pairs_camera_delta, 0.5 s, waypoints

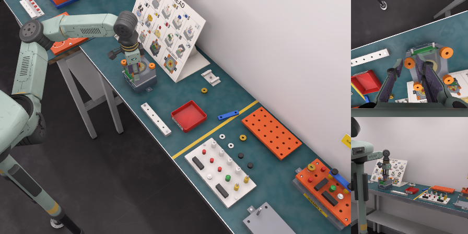R -161 -175 1356, 3 56 83, -33 -78 53, 32. Base. Camera 1144, -3 -56 -83

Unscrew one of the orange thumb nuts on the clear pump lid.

position x=+0 y=+0 z=+0 rotation rx=+0.0 ry=-0.1 rz=-0.1 grip=-18
